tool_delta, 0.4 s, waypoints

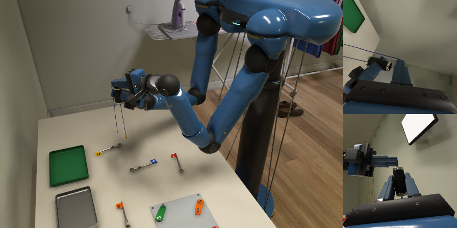R -205 562 995, -40 -58 -71, -87 0 49, 31. L -203 501 973, -85 20 48, -18 -98 10, 0. Base. Camera 888, 0 55 84, 100 1 0

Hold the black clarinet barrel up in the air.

R504501503500501500470 L500505499
